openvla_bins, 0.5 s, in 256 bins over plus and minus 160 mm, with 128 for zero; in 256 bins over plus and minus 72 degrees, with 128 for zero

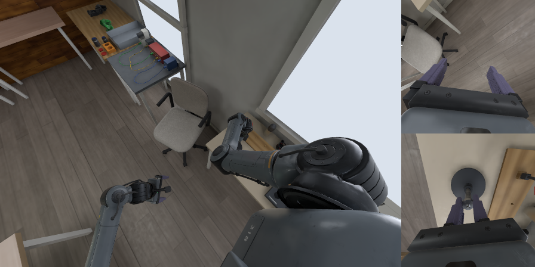R 255 52 1009, 0 45 89, 58 -73 37, 25. L -189 281 752, 25 26 93, -10 97 -24, 94. Base. Camera 1046, 0 -45 -89

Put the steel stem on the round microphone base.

128 128 128 128 160 193 35 128 128 128 128 128 128 255 128 128 128
